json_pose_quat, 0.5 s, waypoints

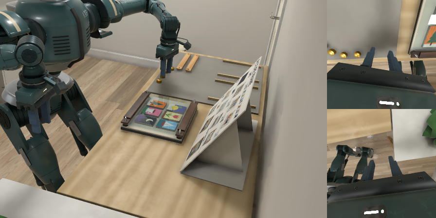R 326 -333 975, 1 2 -100, 31 -95 -2, 40. L 305 349 886, 1 -1 -100, 0 -100 1, 37. Base. Camera 994 -841 1504, -43 75 -51, 84 53 7
{"right": {"position": [0.326, -0.333, 0.975], "rotation": [0.010, -0.988, -0.157, -0.005], "gripper": 0.040}, "left": {"position": [0.305, 0.349, 0.886], "rotation": [0.003, 1.000, -0.002, 0.003], "gripper": 0.037}, "base": [0.000, 0.000, 0.000]}

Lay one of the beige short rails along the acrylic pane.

{"left": {"position": [0.294, 0.479, 0.887], "rotation": [0.001, 0.924, 0.382, 0.003]}}
